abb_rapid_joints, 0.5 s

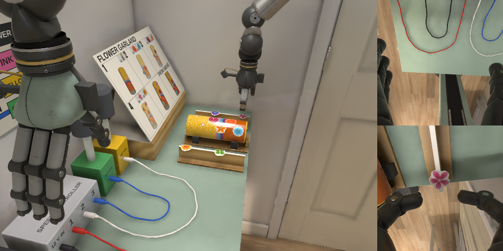R joints 56 80 -102 94 -45 -8 -167, 336 -527 92, -1 0 -100, -3 -100 0, 41, tips 0 -30 129, 23 102 130, 0 28 131, -23 101 130. L joints 101 30 -114 98 -70 7 -113, 537 159 307, 0 0 -100, 0 -100 0, 126, tips 0 76 145, 23 -74 147, 0 -74 147, -23 -74 147. Torso joints 945. Base. Camera 310 404 556, 21 -83 -52, -97 -25 0
T_ROB_R: MoveAbsJ [55.9,80.2,-101.5,94.0,-45.3,-8.3,-167.3], vmax, fine, tool0;
T_ROB_R: g_MoveTo 40.9;
T_ROB_R: Set_thumb [0.0,-30.2,128.8];
T_ROB_R: Set_index [23.0,101.5,130.2];
T_ROB_R: Set_middle [0.0,28.4,130.6];
T_ROB_R: Set_ring [-23.0,101.5,130.3];
T_ROB_L: MoveAbsJ [101.2,29.8,-114.1,97.7,-70.3,7.1,-112.8], vmax, fine, tool0;
T_ROB_L: g_MoveTo 126.1;
T_ROB_L: Set_thumb [0.0,75.8,144.9];
T_ROB_L: Set_index [23.0,-74.1,146.5];
T_ROB_L: Set_middle [0.0,-74.1,146.5];
T_ROB_L: Set_ring [-23.0,-74.1,146.5];
Set_torso [945.2];
Set_base [0.0,0.0,0.0];

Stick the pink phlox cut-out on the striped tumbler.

T_ROB_R: MoveAbsJ [55.9,76.2,-106.9,89.5,-39.7,-7.5,-169.5], vmax, fine, tool0;
T_ROB_R: Set_thumb [0.0,-29.7,128.4];
T_ROB_R: Set_index [23.0,103.1,128.7];
T_ROB_R: Set_middle [0.0,28.1,131.0];
T_ROB_R: Set_ring [-23.0,103.0,128.8];
T_ROB_L: MoveAbsJ [101.2,29.8,-114.1,97.8,-70.4,7.1,-112.7], vmax, fine, tool0;
Set_base [0.0,0.1,0.0];
